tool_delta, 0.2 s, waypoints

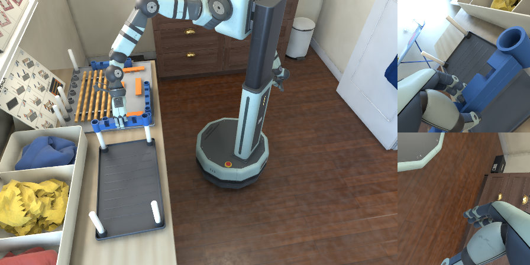R 513 1296 1603, 42 84 34, -86 25 45, 81, tips 13 -10 103, 18 89 104, 3 90 105, -11 90 102. L -325 875 854, 0 100 2, -20 -1 98, 22, tips 12 -21 104, 20 -56 105, 5 -56 105, -8 -36 47. Base. Camera 1854, 0 74 67, 100 0 0

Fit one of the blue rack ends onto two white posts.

R500500500500500500500 L501501479500500500502t500501500i500498500m500498500r500500500 B500500500
